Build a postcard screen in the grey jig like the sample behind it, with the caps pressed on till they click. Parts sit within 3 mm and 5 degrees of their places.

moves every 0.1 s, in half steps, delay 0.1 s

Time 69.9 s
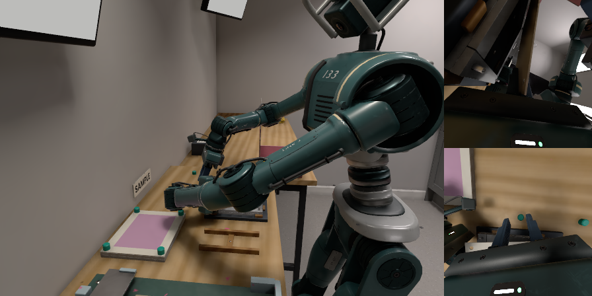C516 R486606488465593495484500599033e554555549 L518604469583516553503403525002e517564388

hold
L500500500500500500540
L500500500500500500540
L500500500500500500540
L500500500500500500540
L500500500500500500540
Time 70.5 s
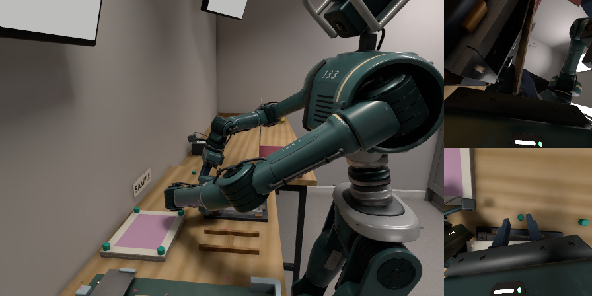C516 R486606488465593495484500599033e554555549 L518604469583516553503403525026e517564388

L500500500500500500532
hold
hold
hold
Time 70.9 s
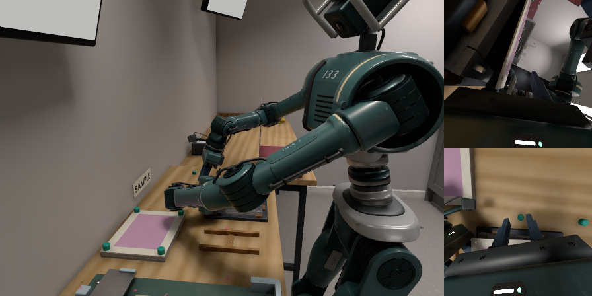C516 R486606488465593495484500599033e554555549 L518604469583516553503403525061e517564388

hold
R500506500 L499500494
R500520502 L499500484498500500500
R500540502 L496500473
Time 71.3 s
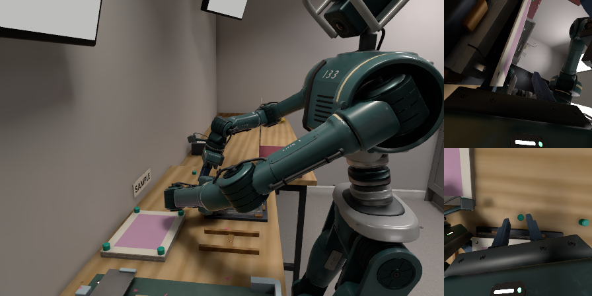C516 R486608488465594495484500599033e555556549 L518604467583517553503403525062e517564386

R497560504 L495500467496500501500
R497562504500502502500 L495500465
R497548504 L497500467
R500528502500500500467 L498500471498500500500
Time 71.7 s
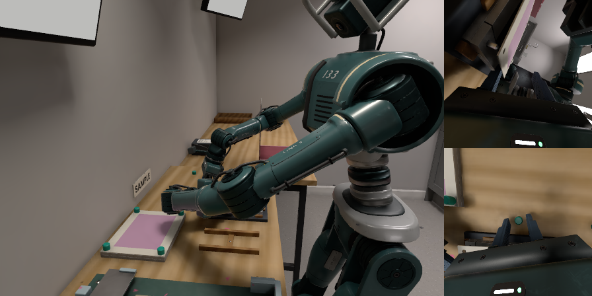C516 R486620489464593495485500599033e556560547 L517605460583518553504404527062e516563379

R500512500 L498500475496500499500
L496488475
L498468475
L498440475499502504500
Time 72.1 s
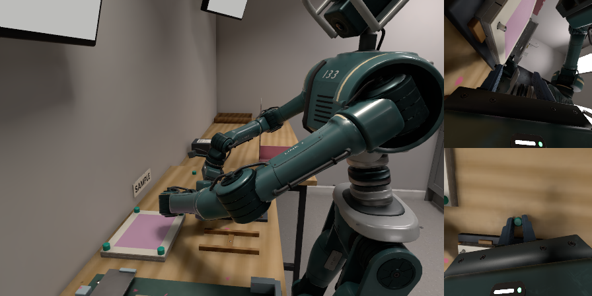C516 R486621489465593495485500599017e556561547 L516602455583519553503404529062e516562373

L498414473499502506500
L497416467502504514500
L498442459506506525500
L495468455509508534500e495456444
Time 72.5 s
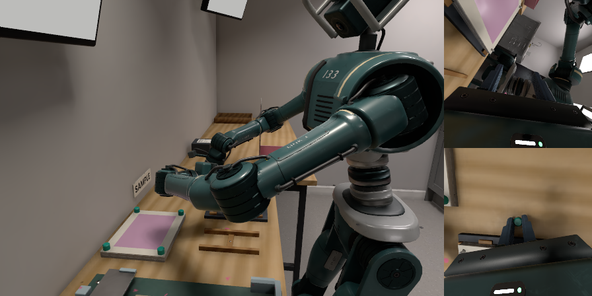C516 R486621489465593495485500599017e556560547 L516586448582527551515405527062e513553360

L493486454506508537500
L489498456504506539500
L485504457502506539500
L479506456500504538500
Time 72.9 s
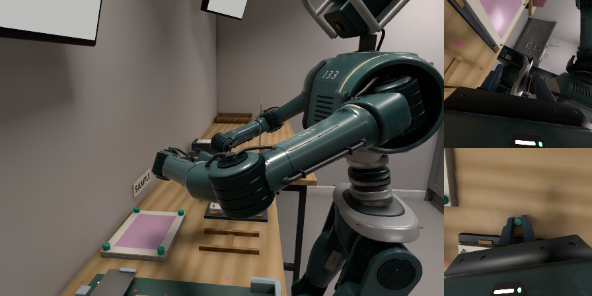C516 R486621489465593495485500599017e556561547 L513585439573548549542412523062e514545350

L476506458500502540500
L472506457498500540500
L468506456496500538500
L467506456496500538500
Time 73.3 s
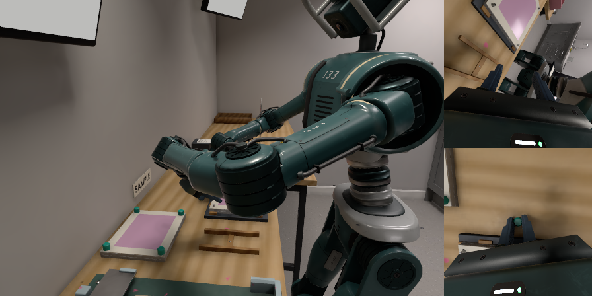C516 R486621489465593495485500599017e556561547 L508586430557567547565428523062e516539340

L465508456494500539500
L463506454494498539500
L461502453492496539500
L459498451492496539500
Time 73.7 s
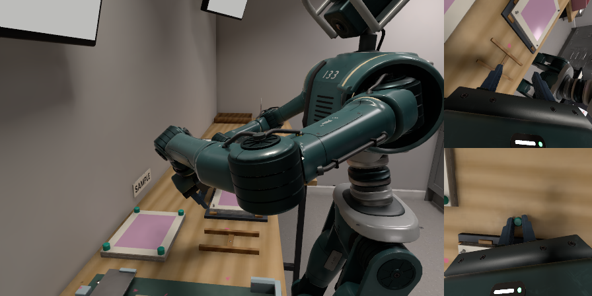C516 R486621489465593495485500599017e556561547 L500587420535583545583451527062e521534332

L459494451490496537500
L459488451488494537500
L461482451488494537500
L463478452488494537500
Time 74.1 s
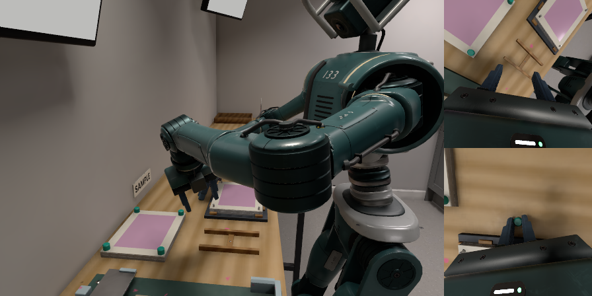C516 R486621489465593495485500599017e556561547 L491585410509592539592477533062e527529325

L465476454489494533500e527476472
L471478463492496527500e524478476
L480484474495498519500
L490492484496498510500
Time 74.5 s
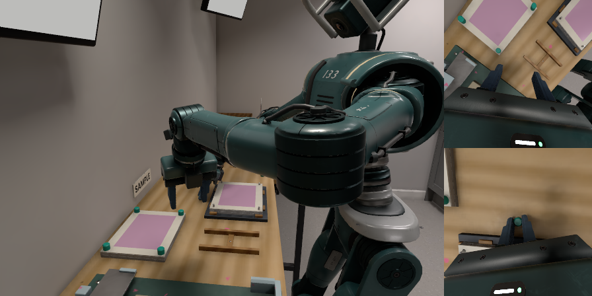C516 R486621489465593495485500599017e556560547 L485580402489594533593498536062e532525320

hold
hold
hold
R500486500
R500470498
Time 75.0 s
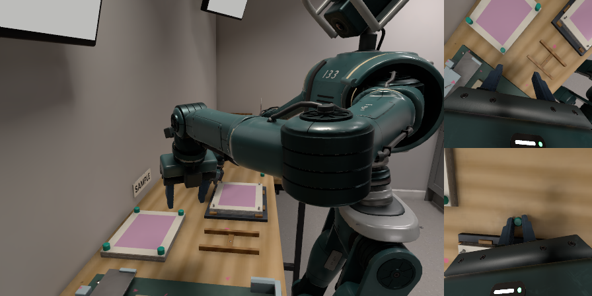C516 R486621489465593495485500599017e556560547 L484580401488594532593500537062e532525319

R500442498
R504424490500498500500
R513430459502488500500
R524450425502478500500
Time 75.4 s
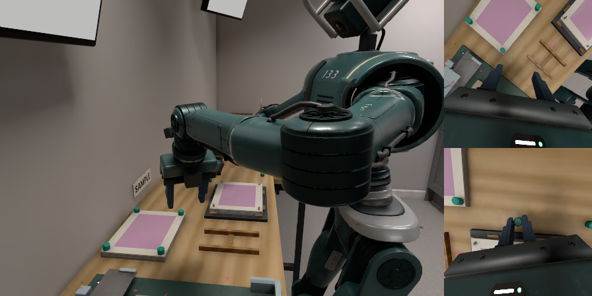C516 R486608487464593495484500599017e554556548 L485580401488594532593500537062e532525319

R536476400502472500500
R541494397502472500500
R545508410500476500500
R539514431496484497500e484514471
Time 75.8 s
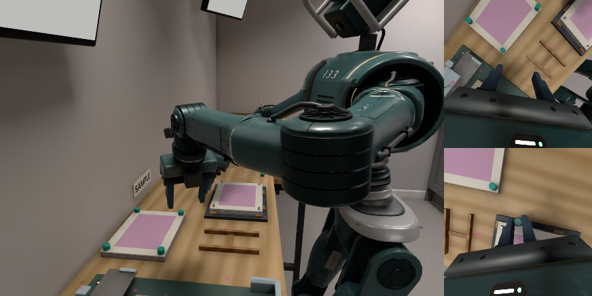C516 R494603467465593489465498594017e547560540 L485580401488594532593499537062e532525319

R526522462496492497500
R508524487
R502520500
hold
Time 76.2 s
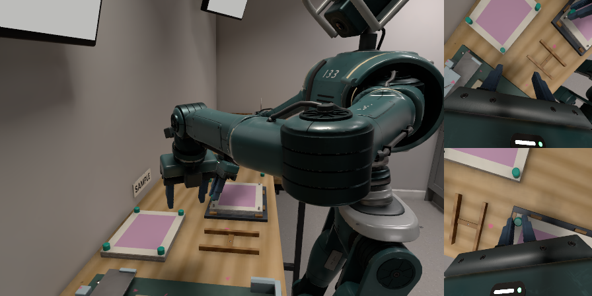C516 R499608460467593486460500592017e547562538 L485580401488594532593500537062e532525319

R500502500
hold
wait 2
R497508504
R497516506
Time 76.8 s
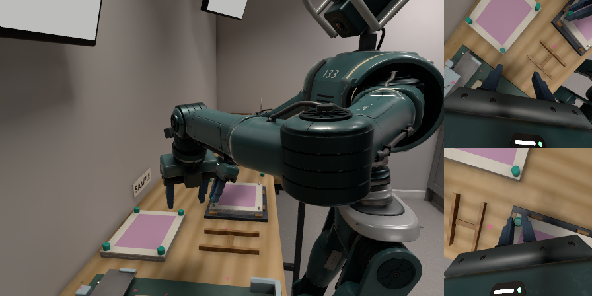C516 R499608460467593486460500592017e547562538 L485580401488594532593499537062e532525319

R499522506
R500524502
R502526500
R502530500
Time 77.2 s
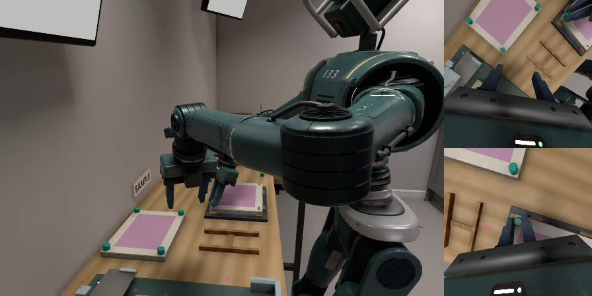C516 R498613461467593486460500592017e549563538 L485580401488594532593500537062e532525319

R504534503 L498502500
R506540503
R504538503
hold
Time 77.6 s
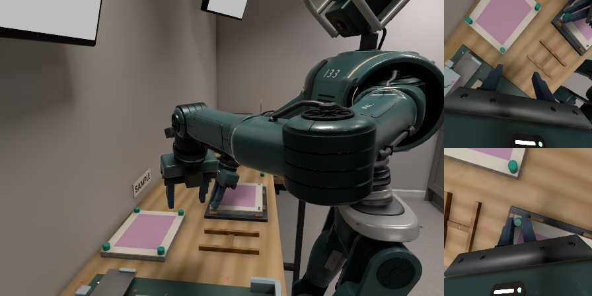C516 R498614461465593485460500592017e549564538 L485580401487594532593500537062e532525319

hold
hold
hold
R502516502
R500496500
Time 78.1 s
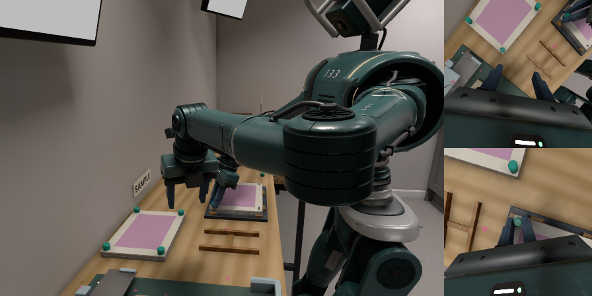C516 R498614461466593485460500592017e549564538 L485580401488594532593500537062e532525319

R500492500
R498490500
hold
R498496500
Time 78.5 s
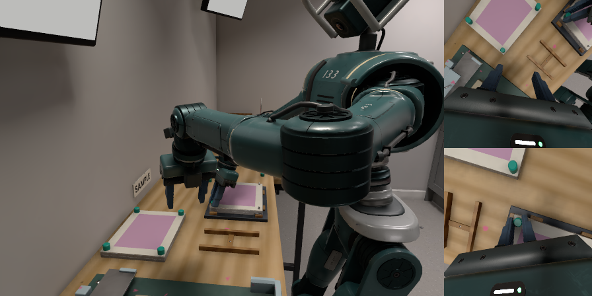C516 R498613461467593486460500592017e549563538 L485580401488594532593500537062e532525319

hold
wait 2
R498502500
R498506500500498500516
hold
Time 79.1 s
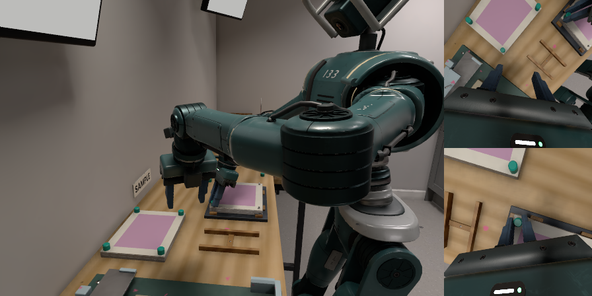C516 R498613461468593485460501592018e549563538 L484580401488594532593500537062e532525319

hold
hold
R502500500
R502492500
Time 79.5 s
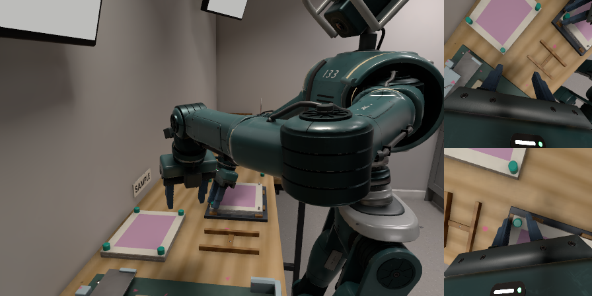C516 R498613461467593485459500591033e549563538 L484580401488594532593499537062e532525319

R500480500
R500458500
R500438498
R500430498
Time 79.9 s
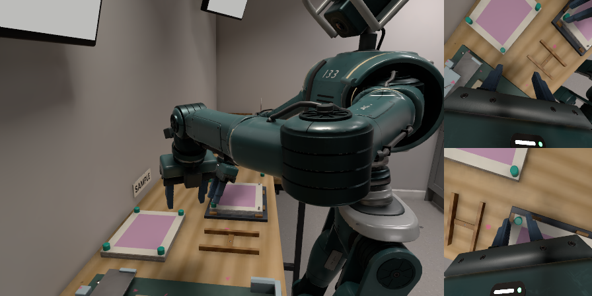C516 R498605461467593485460500591033e547561538 L484580401488594532593499537062e532525319

R500434498
R500450500
R500468500
hold
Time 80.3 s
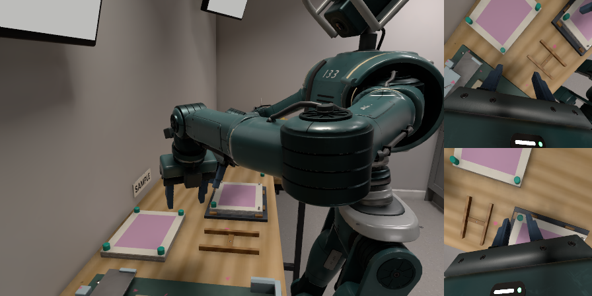C516 R498594461467593485459500591033e544557539 L484580401488594532593499537062e532525319

R500496500
hold
R500500500
B499500500
B492497500
B478492500
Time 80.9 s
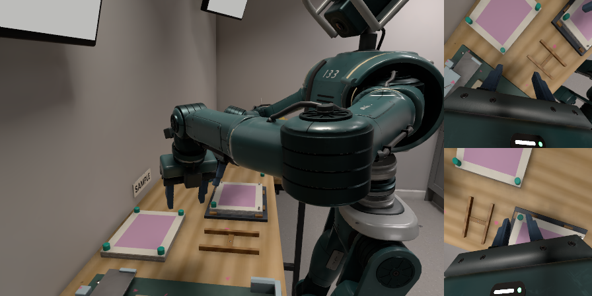C516 R499594461468593485459500591033e545557539 L485580401488594532593499537062e533525320

B463486500
B452482500
B448480499
B449481499
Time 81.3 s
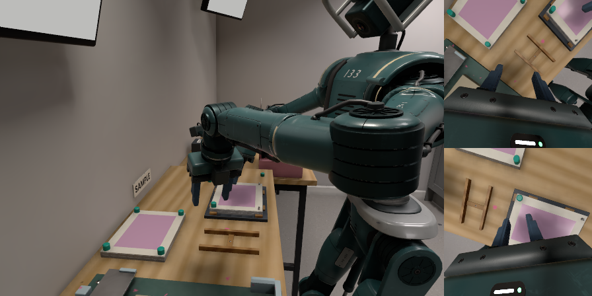C516 R518594466467593485460500591033e564557543 L504580406488594532593499537062e552525324

B457484500
B468489500
B484494500
hold
